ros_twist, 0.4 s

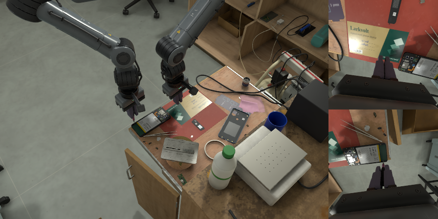R 497 6 833, -2 0 -100, 44 -90 -1, 11. L 454 199 797, -5 13 -99, 41 -90 -14, 7. Camera 1137 -33 1696, -58 15 -80, 26 97 -1

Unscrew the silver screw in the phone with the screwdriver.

right_twist: {linear: {x: 0.006, y: 0.004, z: 0.000}, angular: {x: 0.00, y: 0.00, z: 0.00}}
right_gripper: {position: 0.000}
left_twist: {linear: {x: 0.000, y: 0.000, z: 0.000}, angular: {x: 0.00, y: 0.00, z: 0.00}}
left_gripper: {position: 0.008}
